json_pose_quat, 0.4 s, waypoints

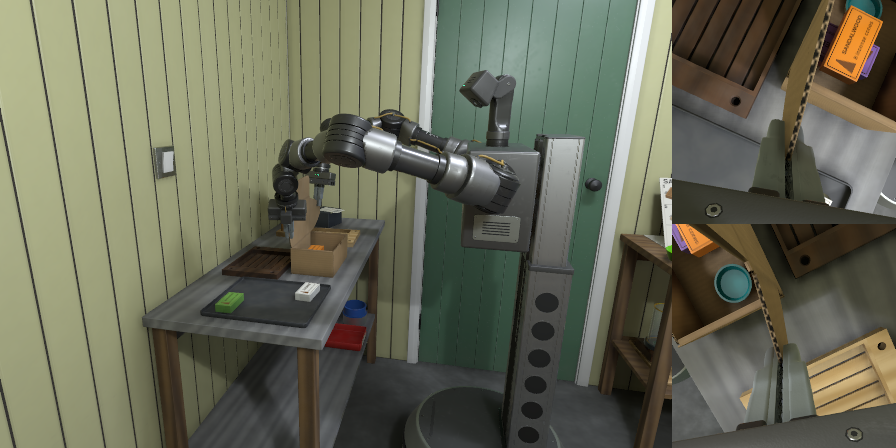R 667 -151 192, 5 21 -98, 98 -18 2, 2. L 649 173 159, 13 -41 -90, -96 -27 -2, 2. Base. Camera 148 1344 522, 28 -93 -25, -96 -29 0
{"right": {"position": [0.667, -0.151, 0.192], "rotation": [0.065, -0.761, -0.639, -0.090], "gripper": 0.002}, "left": {"position": [0.649, 0.173, 0.159], "rotation": [0.127, 0.777, -0.589, 0.182], "gripper": 0.002}, "base": [0.000, 0.000, 0.000]}

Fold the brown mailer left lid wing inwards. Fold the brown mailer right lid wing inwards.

{"right": {"position": [0.650, -0.146, 0.192], "rotation": [0.049, -0.849, -0.514, -0.112], "gripper": 0.000}, "left": {"position": [0.626, 0.161, 0.159], "rotation": [0.097, 0.856, -0.462, 0.208], "gripper": 0.000}}
